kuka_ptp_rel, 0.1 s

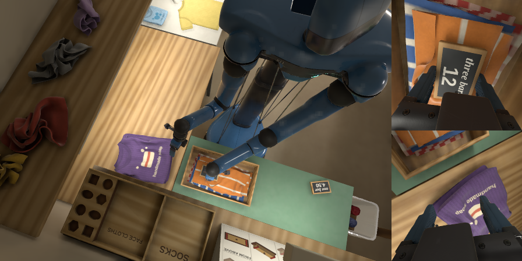R joints 32 -2 126 6 -105 -106, 417 -401 196, 33 -9 -94, 91 -23 34, 85. L joints -45 38 43 0 -81 -45, 478 -178 48, 0 0 -100, -100 0 0, 74. Torso joints 757. Base. Camera 605 -232 1398, -26 -8 -96, -29 96 0

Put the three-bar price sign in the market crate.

L: PTP_REL {A1 0.08, A2 0.14, A3 -0.58, A4 0.00, A5 0.45, A6 -0.08}
L: GRIP(69.8)
